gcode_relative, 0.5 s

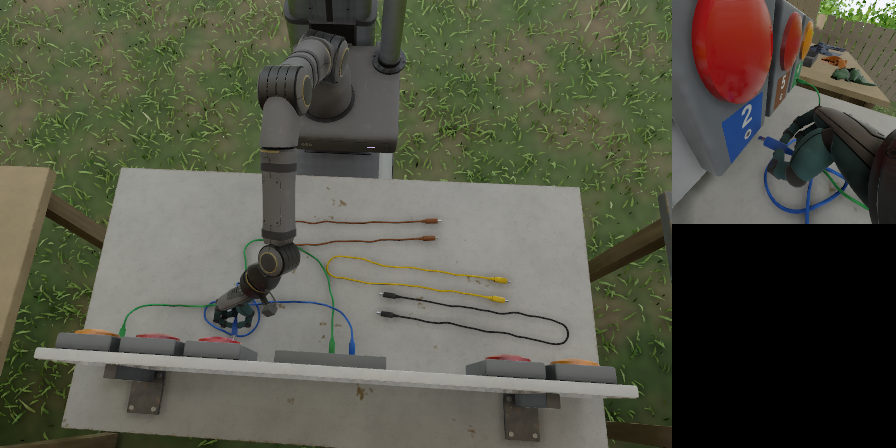R 659 -149 66, 56 0 -83, 1 -100 0, 3, tips 16 27 90, 17 47 92, 5 38 53. Base. Camera 788 113 1120, -33 -6 -94, -7 100 -4

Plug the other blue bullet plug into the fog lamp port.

G91 G1 X14.5 Y-6.1 Z-10.7 A0.0 B0.0 C0.0 S0.1
